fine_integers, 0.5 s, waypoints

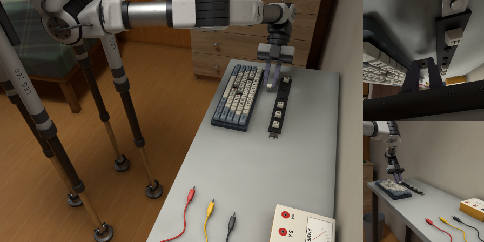R 588 431 29, 28 -60 -75, 91 42 0, 17. Base. Camera 1001 -298 662, -56 46 -69, 70 71 -9
58777,43109,2881,13392,20897,-5105,1690,0,0,0

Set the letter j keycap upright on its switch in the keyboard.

58944,43117,1671,13376,20912,-5135,3190,-42,-43,-2
